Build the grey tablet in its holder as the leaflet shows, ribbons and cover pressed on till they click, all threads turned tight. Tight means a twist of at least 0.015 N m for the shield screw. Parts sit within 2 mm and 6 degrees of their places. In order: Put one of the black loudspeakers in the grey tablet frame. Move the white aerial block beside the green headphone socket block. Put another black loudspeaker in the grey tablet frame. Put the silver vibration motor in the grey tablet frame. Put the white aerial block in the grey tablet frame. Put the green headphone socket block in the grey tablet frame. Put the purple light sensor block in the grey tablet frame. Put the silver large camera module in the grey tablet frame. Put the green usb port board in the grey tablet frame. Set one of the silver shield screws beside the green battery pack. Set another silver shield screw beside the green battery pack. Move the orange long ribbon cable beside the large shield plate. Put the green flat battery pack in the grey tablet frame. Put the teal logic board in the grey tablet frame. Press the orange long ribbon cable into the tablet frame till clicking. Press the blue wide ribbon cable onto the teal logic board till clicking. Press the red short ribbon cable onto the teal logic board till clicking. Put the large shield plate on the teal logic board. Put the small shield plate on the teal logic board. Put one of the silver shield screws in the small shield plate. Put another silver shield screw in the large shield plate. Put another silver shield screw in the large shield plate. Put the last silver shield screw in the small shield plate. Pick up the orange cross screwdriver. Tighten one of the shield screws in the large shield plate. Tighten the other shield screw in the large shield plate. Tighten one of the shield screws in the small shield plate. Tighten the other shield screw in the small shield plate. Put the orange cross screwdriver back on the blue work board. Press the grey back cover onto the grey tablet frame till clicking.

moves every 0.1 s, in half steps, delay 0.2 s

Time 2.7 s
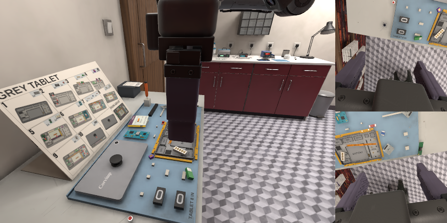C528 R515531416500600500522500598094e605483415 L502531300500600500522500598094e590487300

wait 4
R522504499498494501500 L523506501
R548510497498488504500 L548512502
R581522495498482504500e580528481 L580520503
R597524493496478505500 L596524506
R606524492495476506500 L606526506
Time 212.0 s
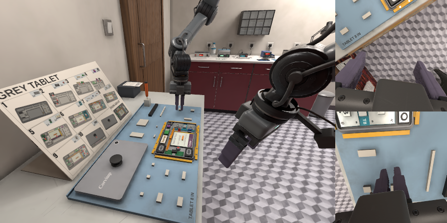C528 R510591423501600493400501501013e545485487 L537571323484596523582500557093e614470279

R502498548474416484500
R500496544471420487500
R501496538473434490500
R500496528479452494500
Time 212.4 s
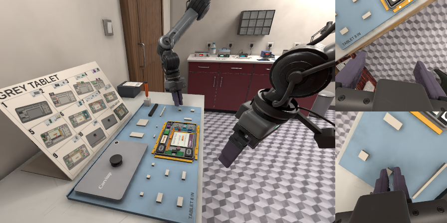C528 R511591434522596485421508439013e536479489 L537571323484596523582500557093e614470279

R501498514490476497500
R500500502496492498500
hold
hold
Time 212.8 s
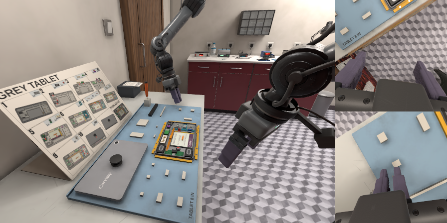C528 R511590441533592480449500414013e531477489 L537571323484596523582500557093e614470279

R498512500502512500500
R498524498502520500500
R500532498500520500500
R500532498500518502500
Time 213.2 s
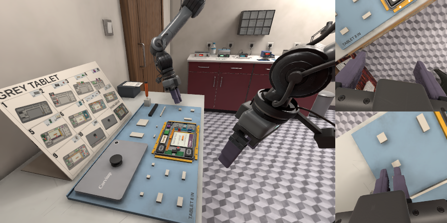C528 R511591440533592479446500416013e531477488 L537571323484596523582500557093e614470279

R500524498500512500500
R500514498500504500500
R498506500
hold
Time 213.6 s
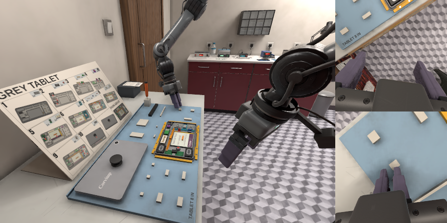C528 R511597440530592475436500423013e532480486 L537571323484596523582500557093e614470279

hold
hold
R500500500500500500497
hold
hold
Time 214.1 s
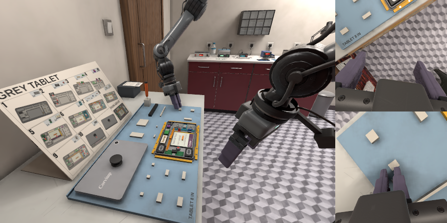C528 R511598440530592475436500423013e532481485 L537571323484596523582500557093e614470279

R500500500500500500497
hold
R502500502500500500497
hold
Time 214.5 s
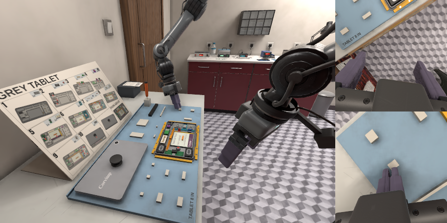C528 R510598440530592475436500423005e532481485 L537571323484596523582500557093e614470279

hold
R500502498500500500506
hold
hold
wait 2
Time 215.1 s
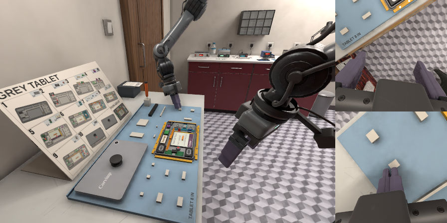C528 R511598440530592475436500423004e532481485 L537571323484596523582500557093e614470279

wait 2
R494486503500500500509
R490474505
R490472503504508502500
R493478493508518503500
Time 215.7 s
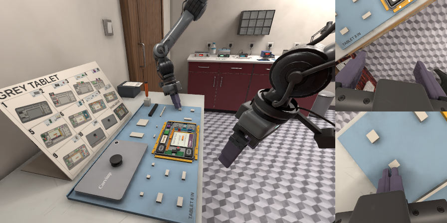C528 R510597440530592475436500423004e532480486 L537571323484596523582500557093e614470279

R490486479517540507500
R481492468523562512500
R477498462524574518500
R476500460522580520500
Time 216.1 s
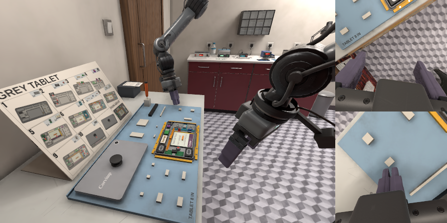C528 R508592439524595478424503435005e535478490 L537571323484596523582500557093e614470279

R476502458516582521500
R476502458510584523500
R476502460506582528500
R476500460501582530500e540524480
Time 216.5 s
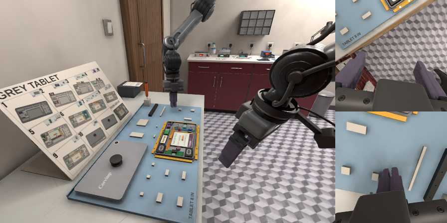C528 R503592430499599487401498489005e544483489 L537571323484596523582500557093e614470279

R476500458495580531500e534524475
R476500460491580531500e527530467
R478500460485578533500e520532458
R476500460481576538500
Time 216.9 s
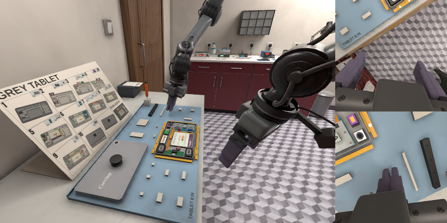C528 R497592421473596497415478549005e553488485 L537571323484596523582500557093e614470279

R476500460477572540500
R476502458472570543500
R478506460468568543500
R478508460466562543500
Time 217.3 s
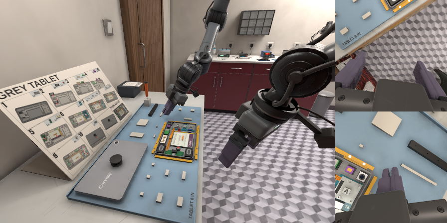C528 R492592412450586506464473589005e557496473 L537571323484596523582500557093e614470279

R481506468471548537500
R486504477478532528500
R491502489487516517500e499506464
hold
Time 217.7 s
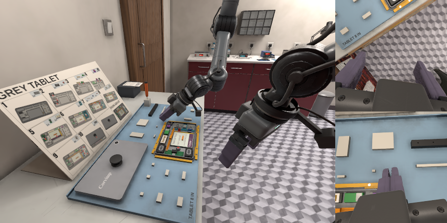C528 R488593404431571515514494599005e562503452 L537571323484596523582500557093e614470279

R498500500500500500500
hold
R500502498
R500508498500500498500
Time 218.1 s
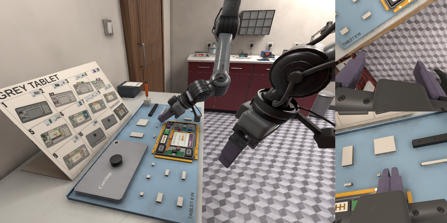C528 R487594403427567516522500598005e562504448 L537571323484596523582500557093e614470279

R502516498499500494500
R504512498497500484500
R504504500494500476500
R504500502494498472500
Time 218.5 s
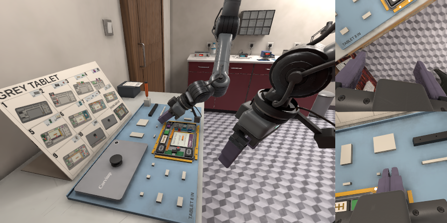C528 R487596402429568516522500598005e562504447 L537571323484596523582500557093e614470279

R504500500494498472500
R502500500496500482509
R500496500
R500486500
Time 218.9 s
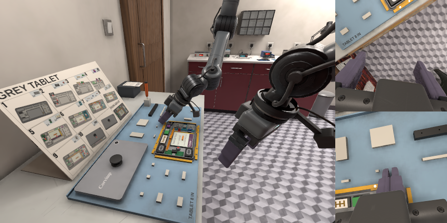C528 R488596402443581512522500598005e562503453 L537571323484596523582500557093e614470279

R502478500
R512482495500502502500
R527492490500504502500
R550498479500506504500e513504489
